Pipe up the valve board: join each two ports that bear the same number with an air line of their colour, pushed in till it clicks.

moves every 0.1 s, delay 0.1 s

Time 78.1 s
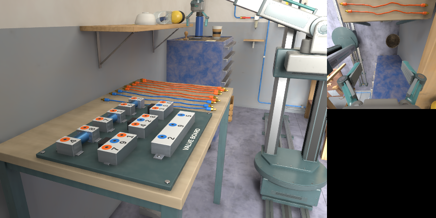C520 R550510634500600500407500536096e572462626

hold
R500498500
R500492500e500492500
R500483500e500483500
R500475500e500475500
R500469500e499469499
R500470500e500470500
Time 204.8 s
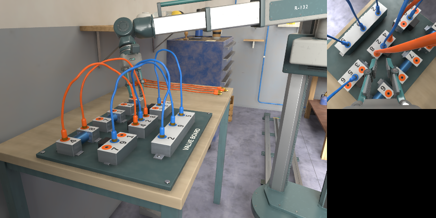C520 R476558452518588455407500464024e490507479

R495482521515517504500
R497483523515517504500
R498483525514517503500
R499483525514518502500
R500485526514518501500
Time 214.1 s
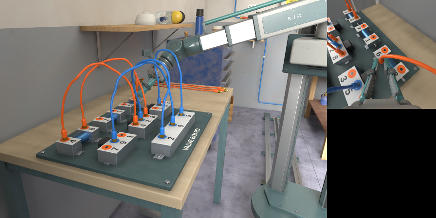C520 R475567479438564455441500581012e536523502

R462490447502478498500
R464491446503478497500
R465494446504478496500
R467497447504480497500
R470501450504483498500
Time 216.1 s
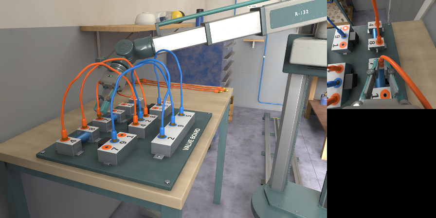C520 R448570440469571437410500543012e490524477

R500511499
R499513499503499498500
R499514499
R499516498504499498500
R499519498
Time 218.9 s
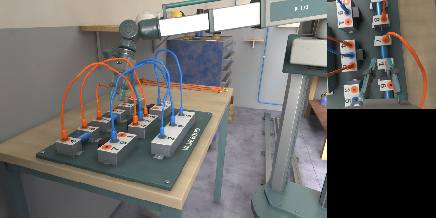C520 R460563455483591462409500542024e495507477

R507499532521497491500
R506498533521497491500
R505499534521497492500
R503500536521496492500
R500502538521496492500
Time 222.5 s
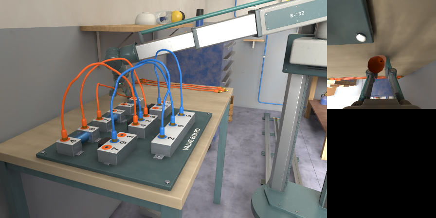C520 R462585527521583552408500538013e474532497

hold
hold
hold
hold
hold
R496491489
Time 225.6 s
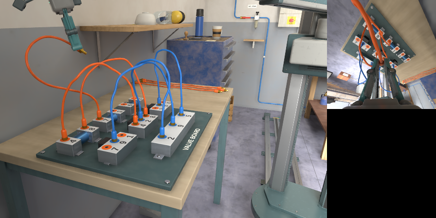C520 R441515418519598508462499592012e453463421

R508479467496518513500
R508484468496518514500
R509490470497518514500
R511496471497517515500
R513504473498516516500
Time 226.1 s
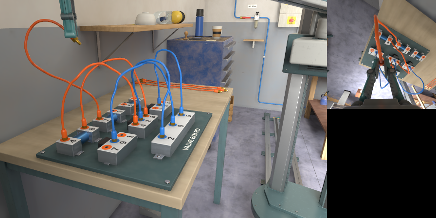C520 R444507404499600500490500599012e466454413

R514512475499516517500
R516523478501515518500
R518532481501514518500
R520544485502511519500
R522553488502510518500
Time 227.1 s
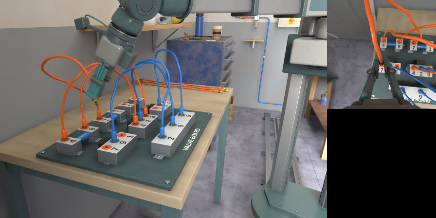C520 R460543389450585513526500597012e508490395

R513555497503505511500
R508546498502503508500
R504536499501502505500
R502521500
R501509500500500501500
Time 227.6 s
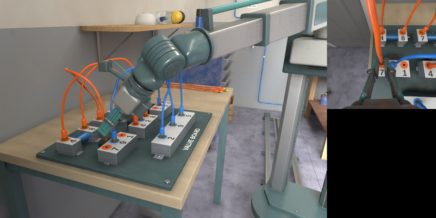C520 R465565388439577520532500595012e520517390

hold
R500500500
hold
hold
R500505501
R500509501
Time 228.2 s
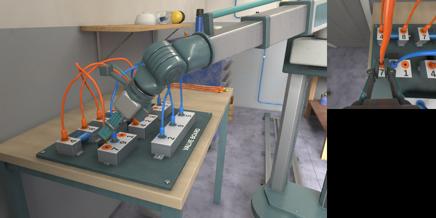C520 R465566388439576520531500595012e520517391

R500510501
R500508501
R500506500
R500506500
R500507500500500499500
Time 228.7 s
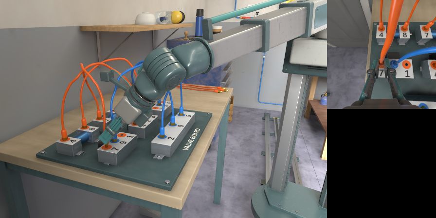C520 R465569389438576520531500595012e520521391

R500509500
R499511500500501498500
R499512501500501498500
R499514501500501497500
R499516501
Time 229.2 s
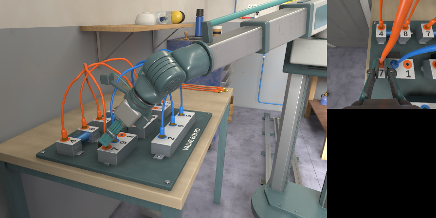C520 R465571389439576520532500595012e519522390

R499517501500500497500
R499518501
hold
R499517501
R499512501499501497500
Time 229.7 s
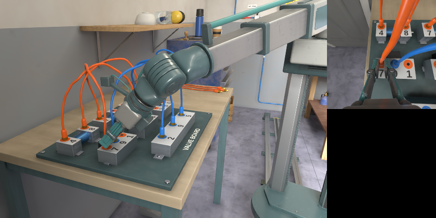C520 R465572389438576520531500595012e519524390

R499507500500501498500
R500502500500500499500
R500499500
R500498500
hold
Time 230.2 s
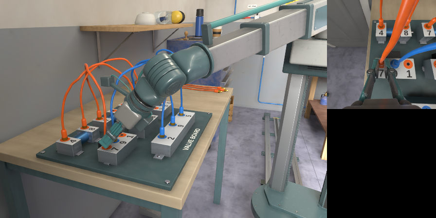C520 R465572389438576520531500595012e520523391

hold
R500499500500500500511
R503498499
R514495496
R530491491
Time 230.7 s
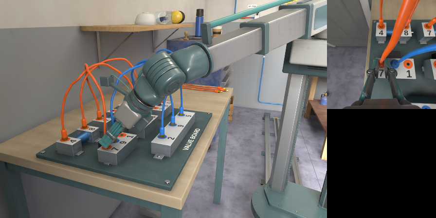C520 R466571388439577520531500595021e521522390

R546488487
R556486487
R563488496499501497500
R564491509499501494500
R561496524498502492500
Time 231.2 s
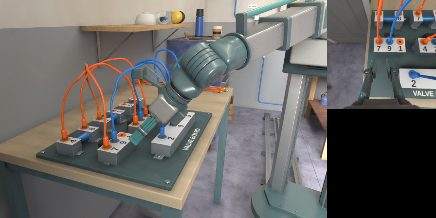C520 R487566384440578520532500595024e538518388

R557499535497502490500
R551502545496502489500
R545502551496501488500
R538503556496500487500
R533503560496500487500
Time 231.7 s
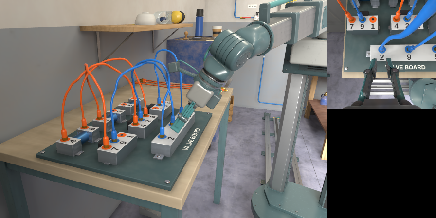C520 R512566402454587517534500594024e556512404

R528504563495500487500
R524504564495500487500
R521504565496501487500
R520504565496501487500
R519504565496501487500
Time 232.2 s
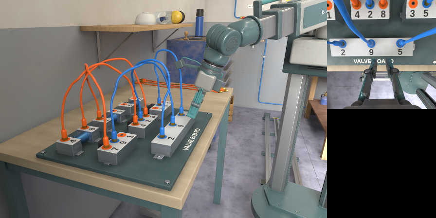C520 R524568430472595510534500594024e561508433

R518504566496500486500
R518504566496500486500
R518504566496501486500
R518504566496501487500
R517504566496501487500
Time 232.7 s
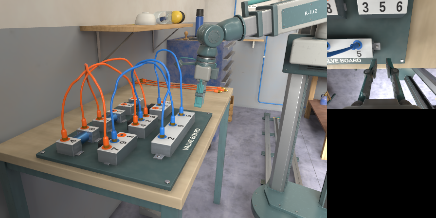C520 R533570463495600502535500594024e560507466

R516504566496501487500
R516504566496501486500
R516504567496501486500
R516504567496501486500
R516504567496501486500
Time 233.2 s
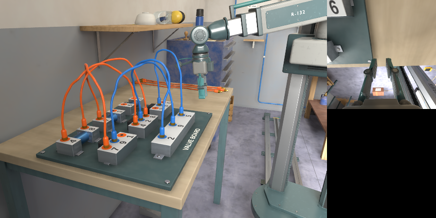C520 R540571490513599494536500593024e557509489

R516504567496500486500
R515504567496500486500
R515504567496501486500
R515504567496501486500
R515504567496501486500
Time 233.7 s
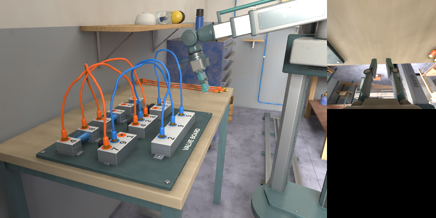C520 R548573520533593486537501593024e552513517

R515504567496500486500
R515504567496500486500
R515503564496500487500
R513503559496500488500
R511502549497500490500
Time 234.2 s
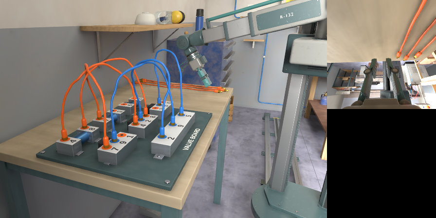C520 R555574549551583478538501593024e548520547

R508502538498500492500
R505501522500500495500
R502501510
hold
hold
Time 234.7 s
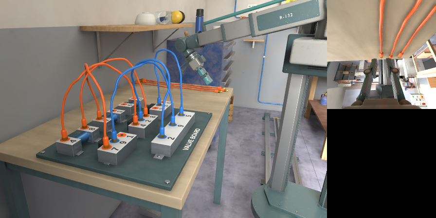C520 R558575562558578476538500592024e545524562

hold
R510507496499501497500
R519515493498501495500
R523520491497501493500
R520520492498501494500
R514517494498501495500
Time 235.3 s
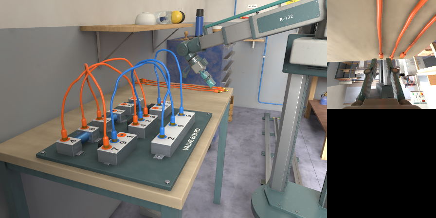C520 R563579560562574474539500592024e548529561

R509514497499500497500
R504509498499500498500
hold
hold
hold
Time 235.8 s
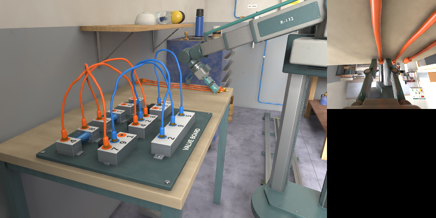C520 R568585558565570472540500592024e550536561

R500500500500500500476
hold
hold
hold
hold
hold
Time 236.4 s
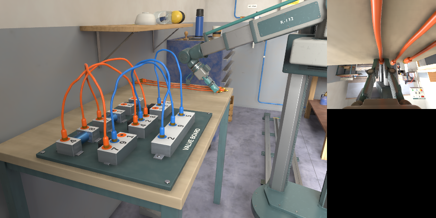C520 R568585558565570472540500592013e550536561

hold
hold
hold
hold
R507491495502499505500
R513483488504498510500
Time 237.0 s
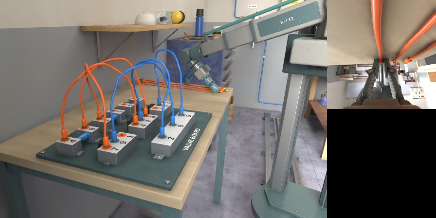C520 R568584558564571473539500592012e551535560

R513479477506495515500
R505481469506493517500
R492487464506490518500
R482492462505488519500
R473497463505487519500
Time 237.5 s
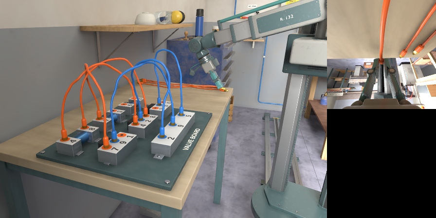C520 R569577546549586485530500595012e561522545

R468498466504487519500
R464498471503488520500
R463498475502489521500
R462497479502490521500
R461496481502491521500
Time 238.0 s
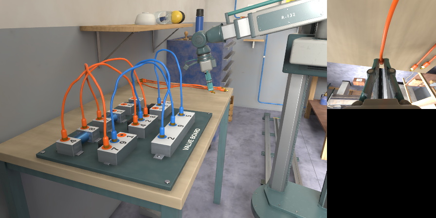C520 R552576531519598499510500600012e564513523

R460495483501491522500
R460495484500491522500
R460495485499491522500
R460494487499492522500
R460494488498492523500
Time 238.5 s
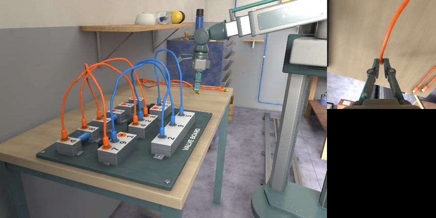C520 R536574525489599500497500600012e565511517

R460494488498492523500
R460494488497492522500
R459493489497492522500
R459493488496492522500
R459492487496492522500
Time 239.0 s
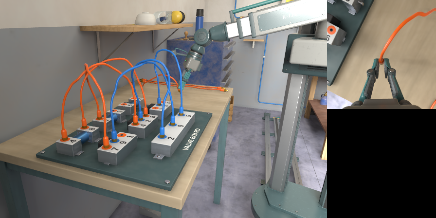C520 R518571520457590494485500599012e565512516

R458492485495491522500
R457492484494490521500
R455492481494489521500
R453492478494489520500
R451491472493488518500
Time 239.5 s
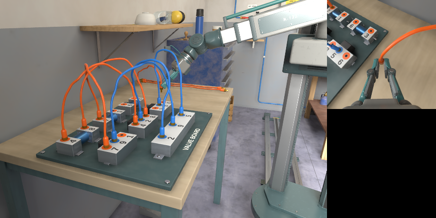C520 R498567512432571479470500595012e561518517

R450491467493486516500
R451491459494484512500
R454492453496483507500
R460493447500482501500
R466494442504482495500
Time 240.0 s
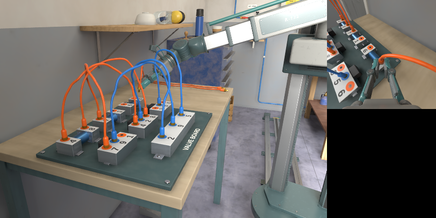C520 R475563493429555456447500585012e539524512

R471496440506483491500
R472499440508484490500
R473502443508486491500
R473506448507489493500
R476508459504493495500
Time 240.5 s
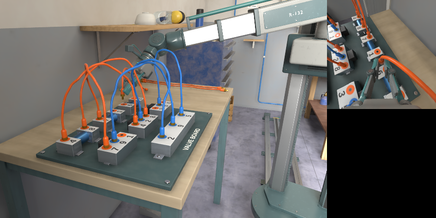C520 R463562469447568449430500571012e519519498

R481510470502495497500
R489507484501498499500
hold
hold
R500500500
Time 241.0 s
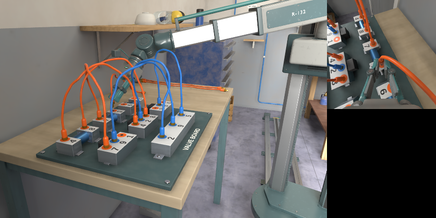C520 R457565459453571448426500567012e508519488

hold
hold
R500505500
R500510500
R500511499
R500508499
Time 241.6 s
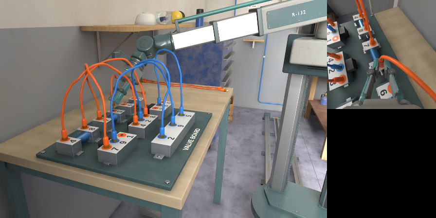C520 R457568459453571448426500568012e508521488

R501506500
R500506500
R500508500
R500509500501499499500
R499511499502499498500
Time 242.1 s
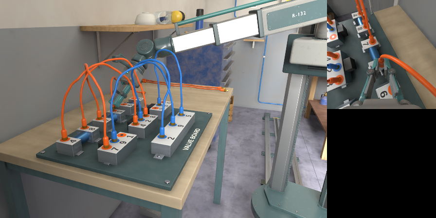C520 R457570459452571448426500568012e508523488

R499511499
R499513499503500498500
R499515499503500497500
R499517498
R499516498
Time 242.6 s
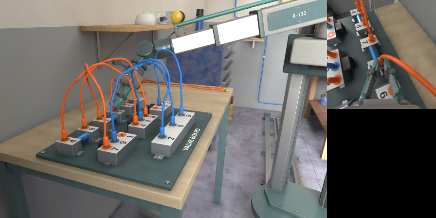C520 R457572459453572449426500567012e507525487

R499517498
R499516498
R499511499502499498500
R499506499501499499500
R499502499
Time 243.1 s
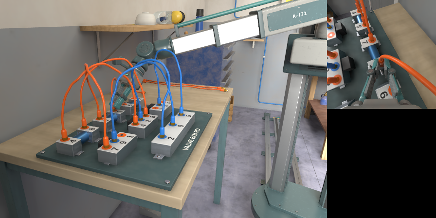C520 R457572459452571448426500568012e508525488

R500498500500500500500
hold
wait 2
R500498500500500500512
R501498501
R509493510
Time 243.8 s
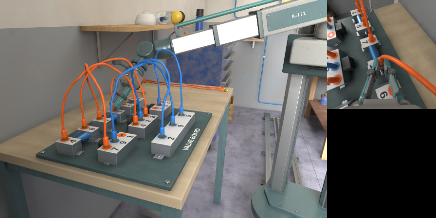C520 R457572459453572448426500567012e508525488

R519489521
R530487533502499498500
R537488541505497496500
R541495544510495492500
R541502544513493489500
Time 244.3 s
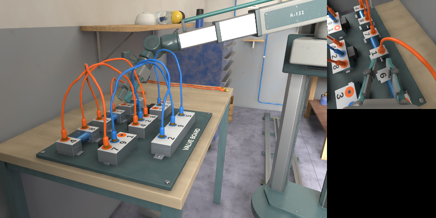C520 R468567471456575450425500566024e518518498

R539507542516492487500
R536510540517491487500
R532511539518491487500
R528512538518491488500
R523513537519491488500
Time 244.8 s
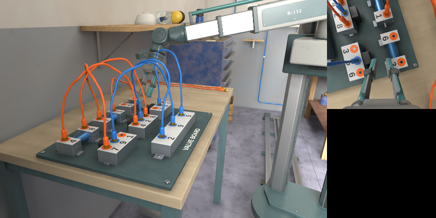C520 R485570489477591466417500556024e522513505

R519514537519491489500
R514515536519491489500
R510515535520492490500
R506515534520492490500
R503515534520491491500
